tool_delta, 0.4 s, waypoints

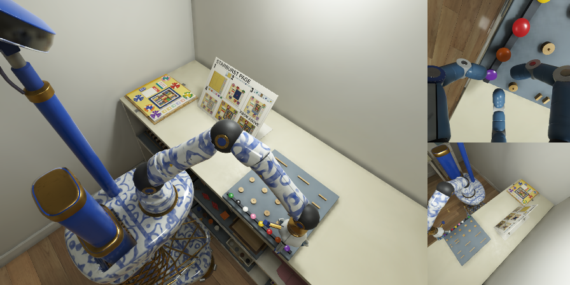R 266 921 252, 0 100 0, 73 0 68, 35, tips 0 -26 132, 22 13 133, -22 13 133. Base. Camera 983, 0 79 62, 100 0 0

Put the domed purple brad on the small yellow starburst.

R501500500500500500499t500500500i500500500m500500499 B500483500
